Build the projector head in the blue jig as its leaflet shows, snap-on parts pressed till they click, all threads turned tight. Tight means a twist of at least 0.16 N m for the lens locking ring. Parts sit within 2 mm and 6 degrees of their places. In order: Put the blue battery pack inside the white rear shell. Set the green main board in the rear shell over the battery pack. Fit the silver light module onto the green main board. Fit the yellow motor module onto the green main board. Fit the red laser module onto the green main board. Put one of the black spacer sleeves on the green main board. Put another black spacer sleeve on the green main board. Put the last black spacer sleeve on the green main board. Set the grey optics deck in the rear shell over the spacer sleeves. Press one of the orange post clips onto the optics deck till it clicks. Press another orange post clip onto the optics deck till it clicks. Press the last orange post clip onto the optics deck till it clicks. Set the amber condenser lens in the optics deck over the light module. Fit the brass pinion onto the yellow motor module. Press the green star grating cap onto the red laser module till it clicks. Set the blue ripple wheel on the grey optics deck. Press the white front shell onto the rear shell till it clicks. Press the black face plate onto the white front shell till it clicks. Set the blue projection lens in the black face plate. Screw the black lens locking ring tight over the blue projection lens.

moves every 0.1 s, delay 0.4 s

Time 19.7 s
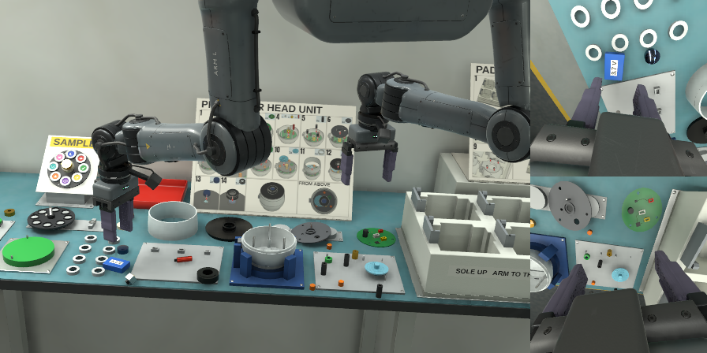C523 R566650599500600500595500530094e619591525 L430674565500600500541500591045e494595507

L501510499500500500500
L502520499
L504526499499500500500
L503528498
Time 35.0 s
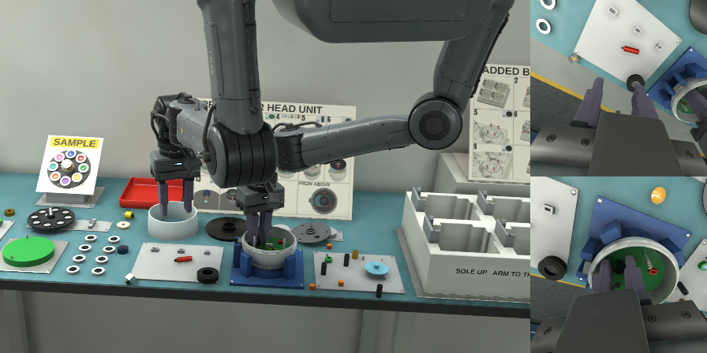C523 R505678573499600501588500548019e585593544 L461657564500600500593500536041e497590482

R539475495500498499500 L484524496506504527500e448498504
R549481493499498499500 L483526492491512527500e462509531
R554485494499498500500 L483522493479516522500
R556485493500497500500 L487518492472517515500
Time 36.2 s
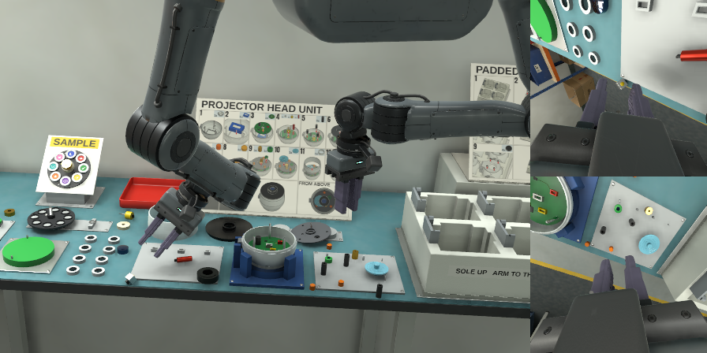C523 R554652565500600501584500554019e636588539 L447678559440578483579556475032e464592505

R529492496500499500500 L499505495471508490500
R514497499500499500500 L498503497478505492500
L500502498486503494500
L500501500493502496500
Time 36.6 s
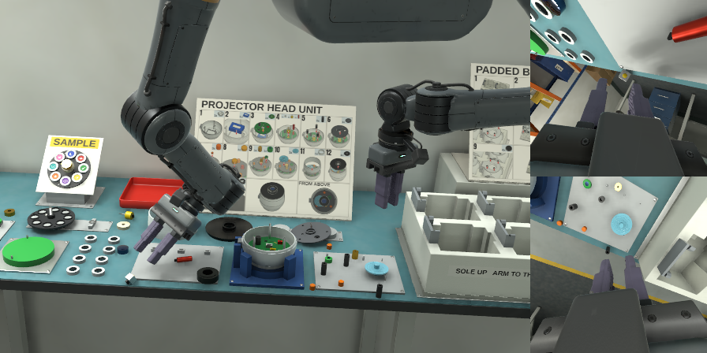C523 R574646562500600500582500557019e653576529 L445681556440568457575529441032e460591519

R500500500 L500500500
hold
hold
L494506494
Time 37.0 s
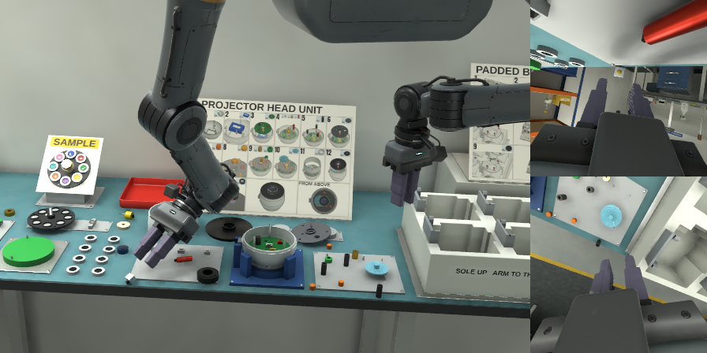C523 R579645561500600500582500558019e656571520 L444682555443559442572502431032e466591526

L488512488
L486514485
L488513487
L493508493
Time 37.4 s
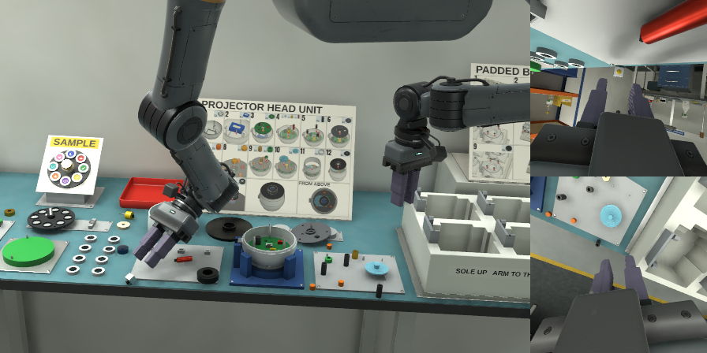C523 R579644561500600500582500558019e656571521 L444683555443559442572501431032e466591526

L498502498
hold
L500500500500501500475
hold
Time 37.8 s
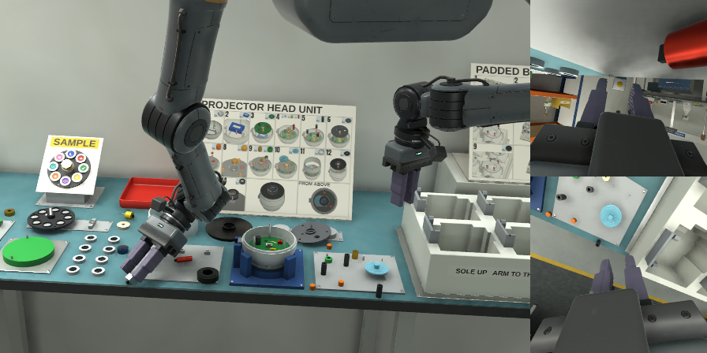C523 R579645561500600500582500557019e656571521 L438688549444558442572501431032e467592524

L501500500500500500500
hold
hold
hold
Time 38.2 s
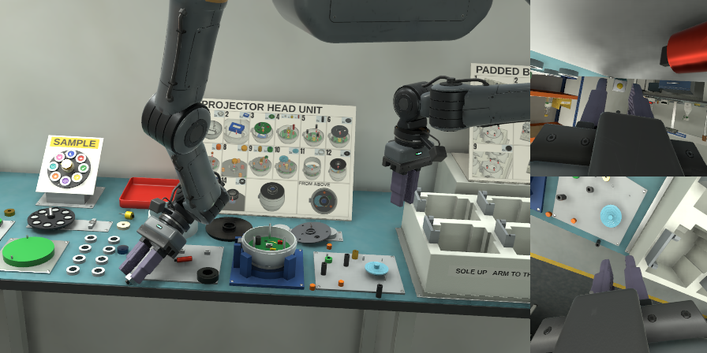C523 R579645561500600500582500557019e656571521 L438689549443559442572501430032e467592523

hold
hold
L501490503506501504500
L504481506514502509500
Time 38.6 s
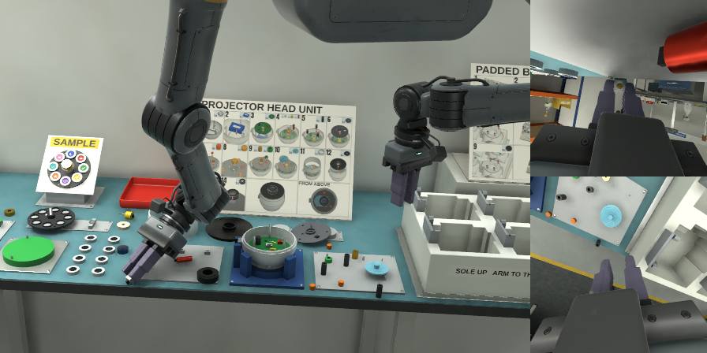C523 R579645561500600500582500557019e656571521 L438689549443559442572501430014e468592523

L509484505524501514500
L516491508533500516500
L521494511538499514500
L522493512540496509500e483493500
L525493512538492501500e478492493
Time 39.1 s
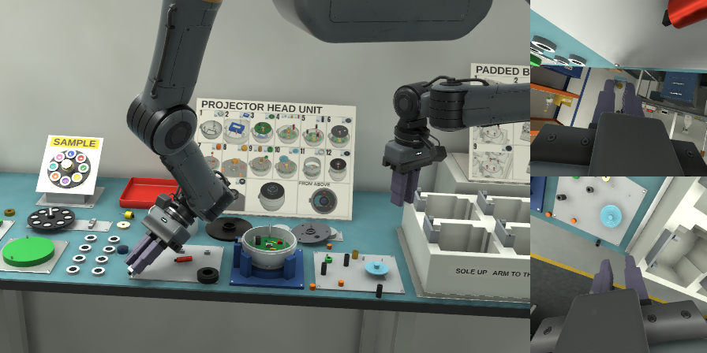C523 R579645561500600500582500557019e656571521 L439683551437562453570518430014e462591520

L528494511535488492500e480493481
L532495509528484483500e488495461
L532496508522483478500e498497444
L530494509517481477500e510498440
